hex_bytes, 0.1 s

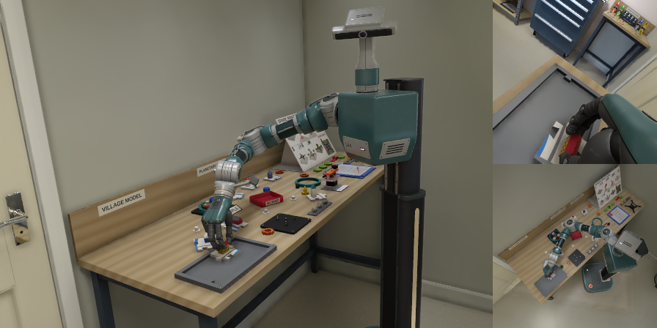R -102 538 1150, 9 99 -9, -50 -3 -87, 24, tips 16 27 125, 23 64 124, 7 68 125, -10 42 59, -21 41 53. Base. Camera 582, -2 25 97, 100 7 0

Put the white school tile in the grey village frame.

8077FE80C800800800E767FB7EF80180080080080581A80C800800800800800800800800800
